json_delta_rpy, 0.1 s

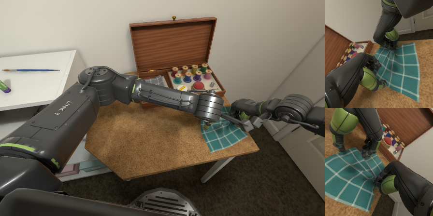R 466 -236 15, 2 1 -100, 82 57 2, 0, tips 18 37 123, 17 52 124, 5 46 124, -13 47 121, -27 49 109. L 425 -127 39, 1 0 -100, -92 40 -1, 46, tips 15 -16 124, 21 -77 125, 4 -77 125, -12 -78 122, -28 -80 110. Base. Head 9 52. Camera 95 9 514, 61 9 -78, 15 -99 0

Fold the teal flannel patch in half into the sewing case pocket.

{}
